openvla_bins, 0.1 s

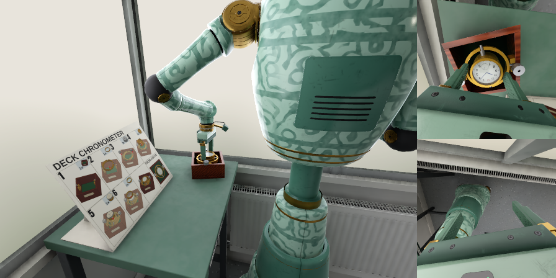R 554 17 921, 2 93 36, 100 -5 7, 110. L -5 70 999, 2 93 36, -39 34 -86, 78. Base. Camera 517, -2 -93 -36

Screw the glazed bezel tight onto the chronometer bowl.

128 128 128 128 128 128 255 128 128 128 127 87 112 181 128 128 128
